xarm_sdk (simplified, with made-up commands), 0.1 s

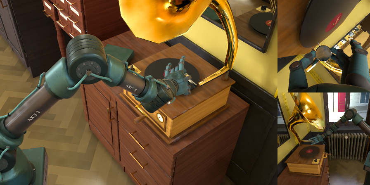R 287 -712 967, 71 -58 -41, 67 36 65, 41, tips 0 -32 144, 35 78 145, 12 27 147, -12 26 146, -35 78 145. Camera -673 -360 1840, 71 -12 -69, -16 -99 0
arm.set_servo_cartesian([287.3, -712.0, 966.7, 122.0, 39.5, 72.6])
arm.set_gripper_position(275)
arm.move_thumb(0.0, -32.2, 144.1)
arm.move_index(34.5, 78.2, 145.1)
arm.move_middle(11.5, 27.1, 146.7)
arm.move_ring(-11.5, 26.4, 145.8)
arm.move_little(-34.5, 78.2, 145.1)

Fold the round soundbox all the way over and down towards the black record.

arm.set_servo_cartesian([286.8, -712.5, 960.3, 129.8, 42.2, 78.8])
arm.set_gripper_position(177)
arm.move_thumb(0.0, -24.2, 142.7)
arm.move_index(34.5, 78.5, 144.7)
arm.move_middle(11.5, 20.1, 144.8)
arm.move_ring(-11.5, 20.2, 144.8)
arm.move_little(-34.5, 78.5, 144.7)
